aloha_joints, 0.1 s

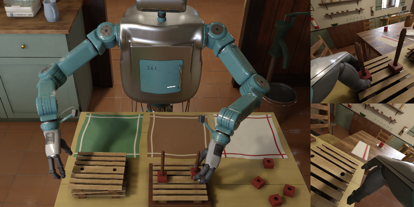R joints 62 52 -38 84 62 -66 27, 633 -351 888, 1 25 -97, 100 -7 -1, 92, tips 15 -8 124, 21 97 127, 4 101 125. L joints 72 33 -57 81 59 -54 50, 666 120 883, 0 -51 -86, -100 0 0, 30, tips 15 -24 124, 21 -69 125, 4 -69 125. Torso joints 228. Base. Camera 1398 -28 1779, -78 0 -62, 0 100 0
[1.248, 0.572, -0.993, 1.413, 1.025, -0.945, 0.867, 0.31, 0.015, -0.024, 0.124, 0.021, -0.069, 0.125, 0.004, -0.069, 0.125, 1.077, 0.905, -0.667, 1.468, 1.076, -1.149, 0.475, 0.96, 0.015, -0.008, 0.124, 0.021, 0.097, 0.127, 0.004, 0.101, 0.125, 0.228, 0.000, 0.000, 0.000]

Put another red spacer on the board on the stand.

[1.240, 0.570, -0.994, 1.409, 1.020, -0.934, 0.864, 0.16, 0.016, -0.032, 0.123, 0.021, -0.064, 0.124, 0.004, -0.067, 0.124, 1.077, 0.905, -0.667, 1.468, 1.076, -1.149, 0.475, 0.96, 0.015, -0.008, 0.124, 0.021, 0.100, 0.125, 0.004, 0.102, 0.125, 0.228, 0.000, 0.000, 0.000]
